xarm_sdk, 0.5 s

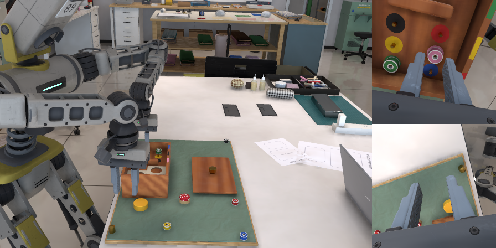R 459 -153 203, 0 0 -100, -96 -29 0, 34. L 285 209 102, 0 0 -100, -91 -41 0, 25. Base. Camera 866 -744 693, -36 84 -41, 91 41 3
right.set_servo_cartesian([458.8, -153.1, 203.4, -180.0, -0.1, -73.3])
right.set_gripper_position(259)
left.set_servo_cartesian([285.3, 209.4, 102.2, -179.9, -0.1, -65.5])
left.set_gripper_position(193)
base.move(0.0, 0.0, 0.0)

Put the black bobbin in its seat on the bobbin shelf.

right.set_servo_cartesian([458.5, -152.8, 203.1, -180.0, -0.2, -73.4])
left.set_servo_cartesian([328.6, 282.3, 127.9, -179.9, -0.1, -65.5])
